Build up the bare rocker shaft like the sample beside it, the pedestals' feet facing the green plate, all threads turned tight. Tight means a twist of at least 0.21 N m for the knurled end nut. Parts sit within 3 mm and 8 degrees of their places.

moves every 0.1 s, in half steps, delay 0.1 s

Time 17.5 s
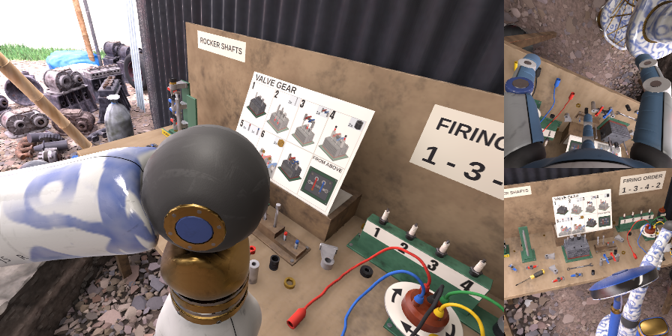C533 R494589285499600500432499573142t500418647i571541647m429541647e420558288

hold
R500498500
R500492500e500492500
R500482500e500482500
R500474500e500472500
R500468500e500466500
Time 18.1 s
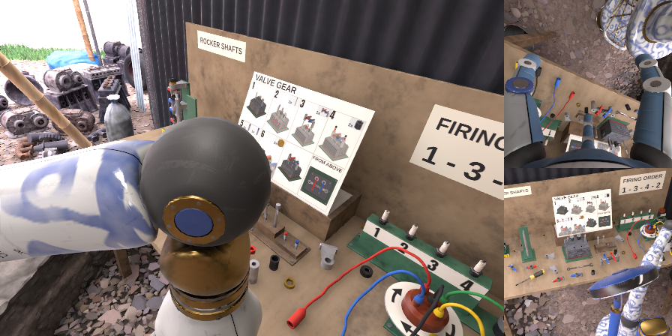C533 R494586285499600500432499573142t500418647i571541647m429541647e420555288

R500460500e500460500
R500452500e503458501
R500446500e506458501
R500448500e504458499
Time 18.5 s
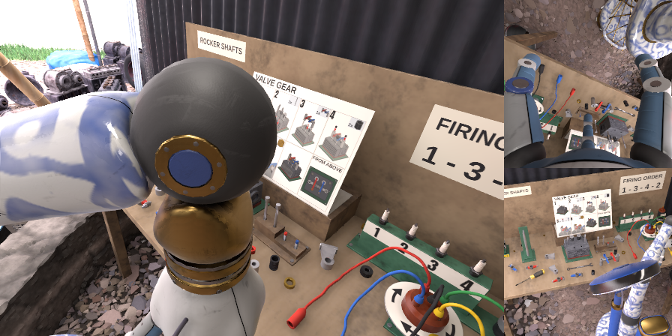C533 R494577285499600500432500573142t500418647i571541647m429541647e420547288

R500456500e502458499
R500460500e500458500
R500458500e500458500
R500460500e500458500
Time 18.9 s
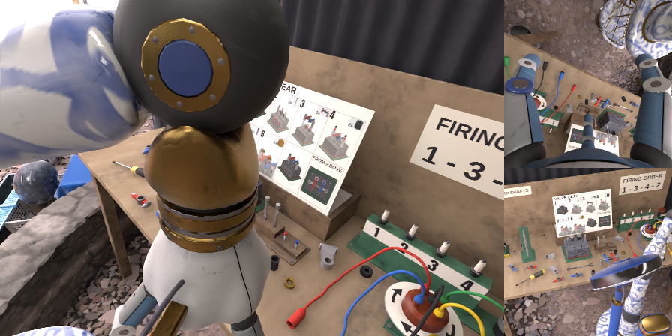C533 R494568285499600500432499573142t500418647i571541647m429541647e421538288

R500458500e500458500
R500458500e500458500
R500456500e500458500
R500458500e500458500
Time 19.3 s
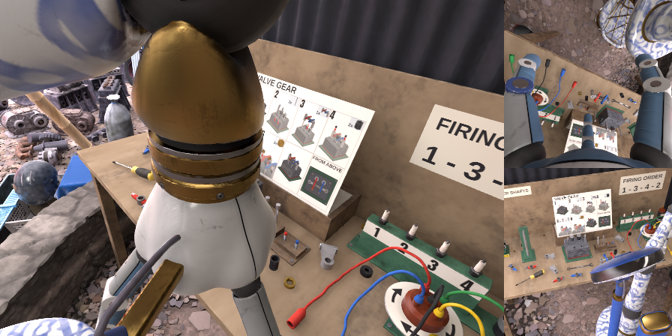C533 R494559285499600500432499573142t500418647i571541647m429541647e421529288

R500460500e500458500
R500462500e498458501
R500458500e500458500
R500456500e500458500
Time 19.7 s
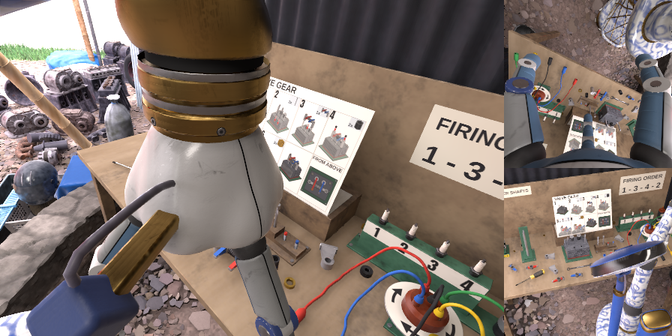C533 R494550285499600500432499573142t500418647i571541647m429541647e421520288

R500458500e500458500
R500458500e500458500
R500458500e500458500
R500458500e500458500
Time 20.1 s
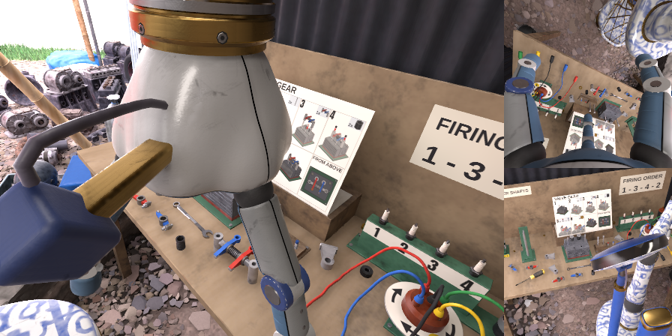C533 R494541285499600500432499573142t500418647i571541647m429541647e421511288

R500460500e499458498
R500460500e500458500
R500460500e500458500
R500456500e500458500
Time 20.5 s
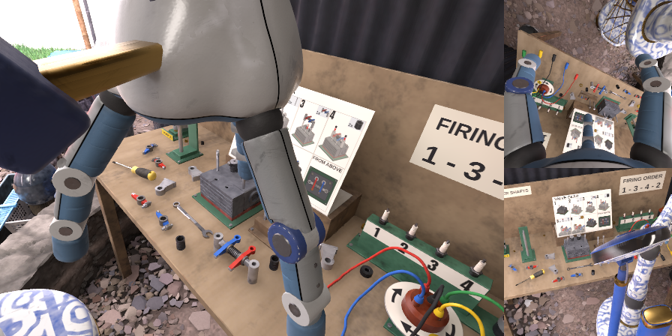C533 R494532285499600500432499573142t500418647i571541647m429541647e420502288

R500456500e500458500
R500458500e500458500
R500458500e500458500
R500458500e500458500
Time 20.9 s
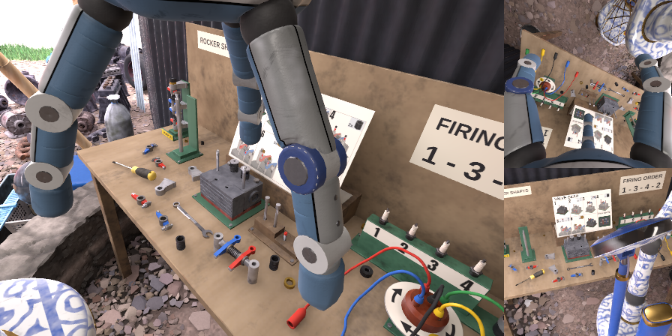C533 R494523285499600500432499573142t500418647i571541647m429541647e421493288

R500460500e500458500
R500464500e497458499
R500470500e494458499
R500478500e496468501
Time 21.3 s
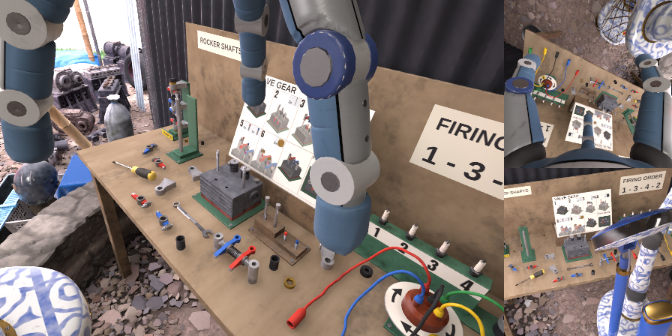C533 R494515285499600500432500573142t500418647i571541647m429541647e420485288

R500486500e498484501
hold
hold
hold
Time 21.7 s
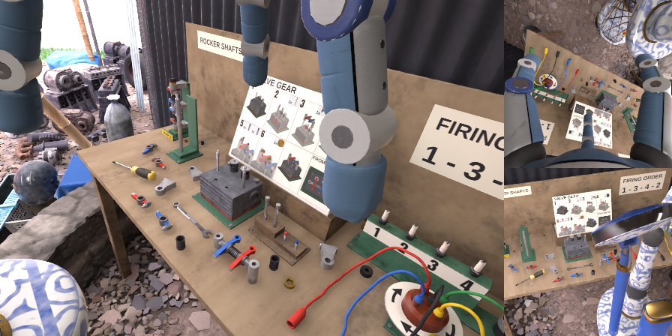C533 R494513285499600500432499573142t500418647i571541647m429541647e420482288

hold
R500500500
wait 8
R505516511500502500500t500504500i496498500m504498500
R513538523500504500500t500510500i492495500m508495500
R518556534500506500500t500512500i490494500m510494500
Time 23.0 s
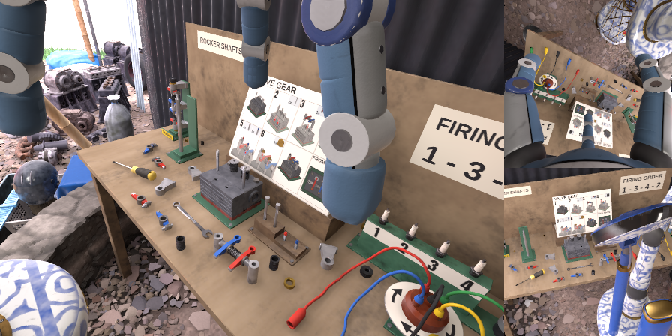C533 R495516286499600500433499574142t500421647i568539647m432539647e419482288

R521564539500508500500t500510500i491495500m509495500
R521568541500510500500t500507500i491495500m509495500
R522570543502510499500t500505500i491495500m509495500
R522570543502510499500t500505500i491495500m509495500
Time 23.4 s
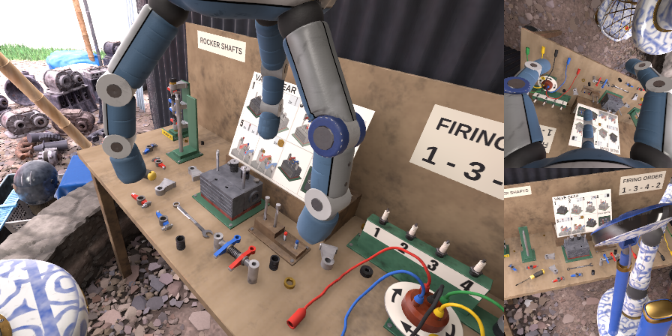C533 R499530294499600500437499578115t500434647i556533647m444533647e420483290

R523568540501510497500t500506500i491495500m509495500
R523568540499510498500t500507500i491495500m509495500
R522570543500512500500t500508500i491495500m509495500
R522570543502512499500t500508500i490494499m510494499
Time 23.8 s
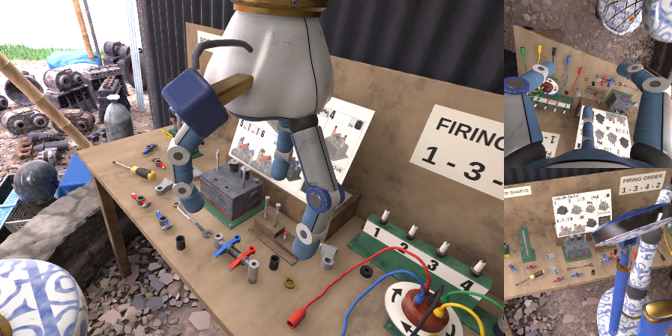C533 R504545303499600499443500582094t500441647i546526647m454526647e425483292

R523570540502512499500t500508500i490494495m510494495
R523570540502512499500t500508499i490494490m510494490
R521570541500512500500t500508500i489494487m511494487
R521570541499512498500t500510494i491495490m509495490
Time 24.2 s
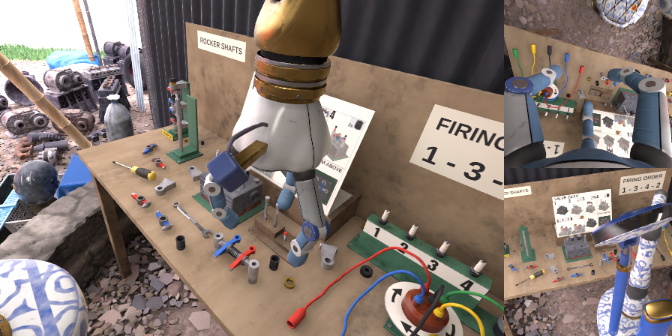C533 R508560312499600500451499587066t500451647i532519640m468519640e432485295

R523570540501512497500t500512491i497498495m504498495
R524570542502512499500t500512488i498499498m502499498
R521570541502514499500t500510492i498499499m502499499
R521570541502514499500t500507500i493496497m506496497
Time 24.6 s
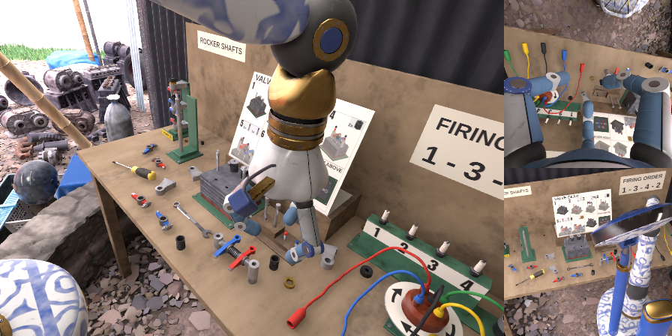C533 R513575321499600500459500591047t500466636i526515632m474515632e440489299

R521570541499512498500t500495505i499500500m501500500
R523570540499512498500t500498501m499501501
R523570540502512499500t500502495
R521570541502512499500t500504496i497498499m503498499
